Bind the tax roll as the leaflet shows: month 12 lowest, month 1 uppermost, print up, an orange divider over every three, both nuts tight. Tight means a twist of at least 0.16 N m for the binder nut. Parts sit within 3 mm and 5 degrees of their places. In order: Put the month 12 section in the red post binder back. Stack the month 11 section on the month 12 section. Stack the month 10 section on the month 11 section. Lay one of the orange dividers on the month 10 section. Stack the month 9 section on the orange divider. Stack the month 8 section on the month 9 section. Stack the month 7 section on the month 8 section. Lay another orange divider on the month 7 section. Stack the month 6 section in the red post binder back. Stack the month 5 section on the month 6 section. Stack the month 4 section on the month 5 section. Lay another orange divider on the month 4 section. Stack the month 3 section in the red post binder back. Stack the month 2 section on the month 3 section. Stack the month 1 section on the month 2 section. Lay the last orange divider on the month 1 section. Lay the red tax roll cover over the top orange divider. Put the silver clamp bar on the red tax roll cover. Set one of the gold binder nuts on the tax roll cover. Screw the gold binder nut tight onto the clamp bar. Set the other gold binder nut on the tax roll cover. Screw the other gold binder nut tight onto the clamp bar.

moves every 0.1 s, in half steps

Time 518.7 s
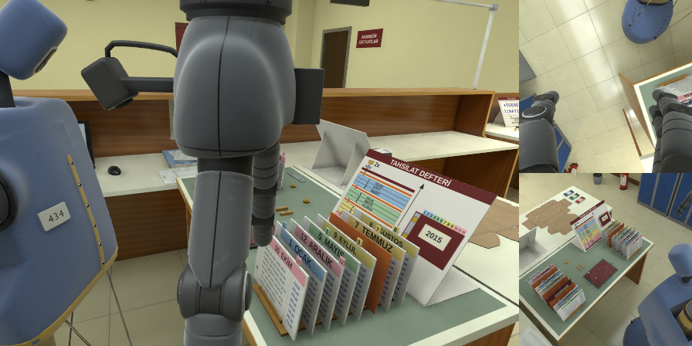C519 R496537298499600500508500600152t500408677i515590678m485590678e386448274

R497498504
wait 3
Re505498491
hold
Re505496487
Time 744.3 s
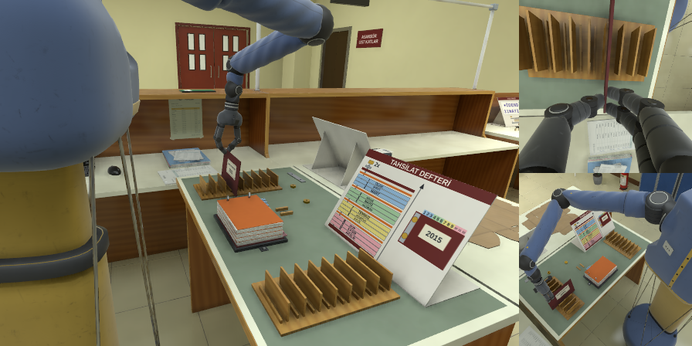C519 R466592598488599495408487463000t500489676i515509678m485509678e541468525

R499494498
hold
hold
R499496498
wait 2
R502476499500500500500
R504452500
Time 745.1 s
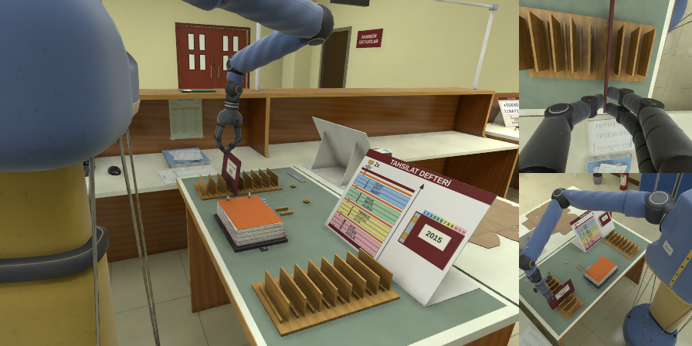C519 R467591598488599495408486463000t500489676i515509678m485509678e542467525

R510426493
R515410481498500501500e526462476
R527402464499500503500e538456464
R532400451
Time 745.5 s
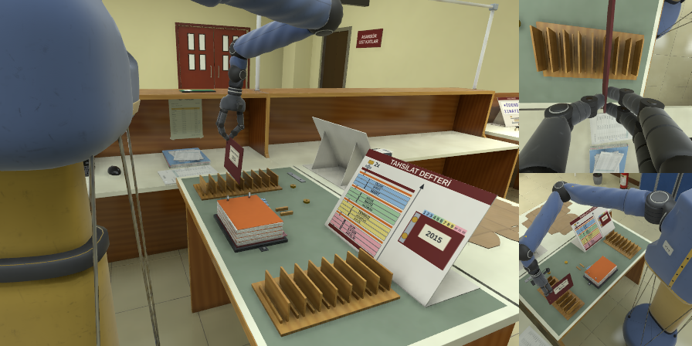C519 R471574595486599495408486463000t500489676i515509678m485509678e548459519

R534402441496500502500
R533406439495500503500
R536406438495500504500
R536412433496498506500e547468432
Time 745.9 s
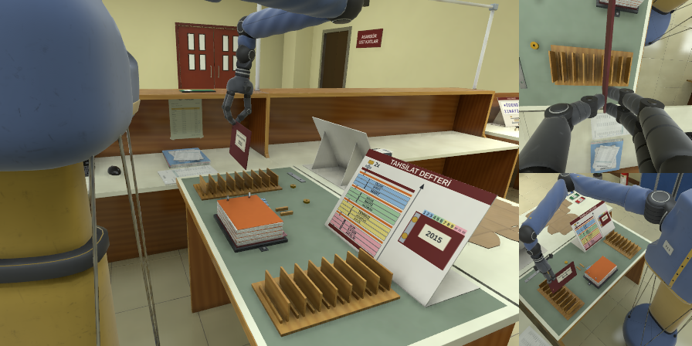C519 R478555583484599495409483463000t500489676i515509678m485509678e559452505

R541434420492498515500
R542462408485500525500
R545486400483500533500e554496391
R543500401483498537500e547498392
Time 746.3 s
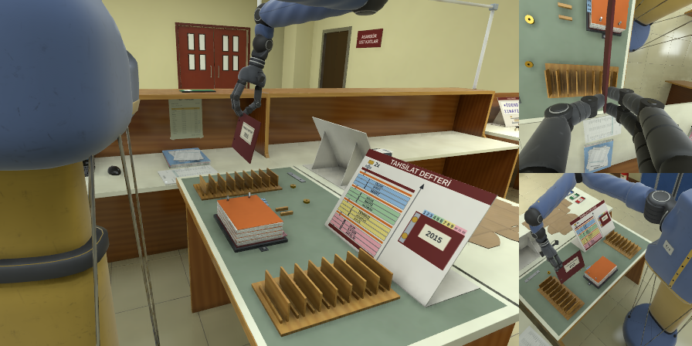C519 R487546565469594488412467464000t500489676i515509678m485509678e570449485

R540508405484500539500
R537518406482500540500
R533528413482500540500
R529540419483498537500
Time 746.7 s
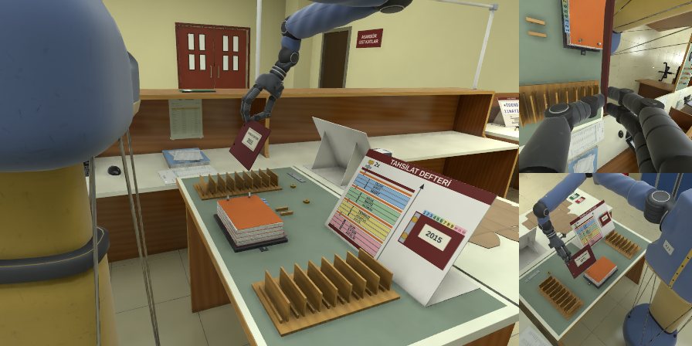C519 R493548548448583480423444468000t500489676i515509678m485509678e577451465

R526554425483498537500
R523564429484500539500
R521570434483500537500
R520574437484500537500
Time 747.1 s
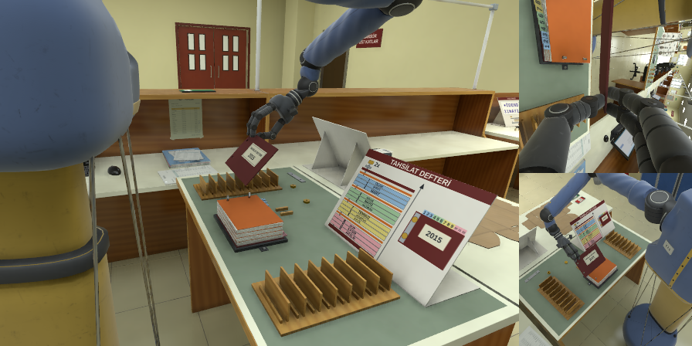C519 R499562531426560470445420477000t500489676i515509678m485509678e578454460

R517578443484502537500
R513582449482502536500
R510584457481500534500e466550595
R506586466480500532500
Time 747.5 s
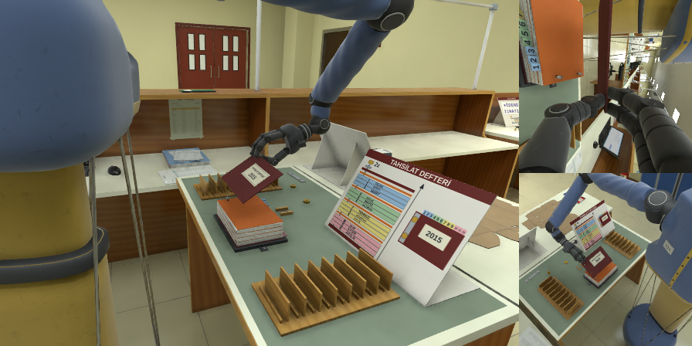C519 R502579520413534464468406489000t500489676i515509678m485510678e574462471

R502580477481502529500
R498576479482502527500e430570630
R498562483486500520500e426554623
R498548487487500515500e431548609
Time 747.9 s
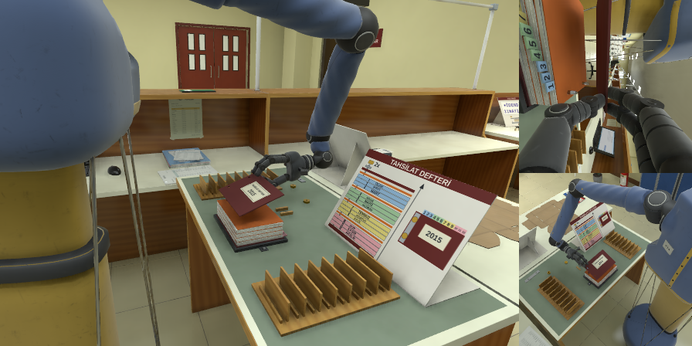C519 R503593517408513463486401500000t500489676i515509678m485510678e563475494

R497528490491500509500
hold
hold
hold
